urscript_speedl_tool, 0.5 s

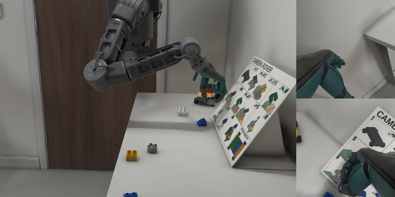R 250 345 1154, -1 100 1, 99 1 17, 26, tips 15 25 124, 24 66 125, 6 67 125, -10 42 61. L 331 409 1757, 1 100 0, -98 1 18, 96, tips 15 12 123, 21 -106 124, 4 -106 125, -13 -107 122. Base. Camera 449, 0 29 96, 100 -1 0

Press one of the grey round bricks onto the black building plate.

speedl(in_tool([0.202, 0.070, -0.020, 0.00, -0.01, -0.69]), a=5) # right
rq_move(225) # right
set_thumb([0.000, 0.000, 0.000]) # right
set_index([0.000, 0.000, 0.000]) # right
set_middle([0.000, 0.000, 0.000]) # right
set_ring([0.000, 0.000, 0.000]) # right
speedl(in_tool([0.000, 0.000, 0.000, 0.00, 0.00, 0.00]), a=5) # left
rq_move(0) # left
set_thumb([0.000, 0.000, 0.000]) # left
set_index([0.000, 0.000, 0.000]) # left
set_middle([0.000, 0.000, 0.000]) # left
set_ring([0.000, 0.000, 0.000]) # left
set_base([0.000, 0.000, 0.000])
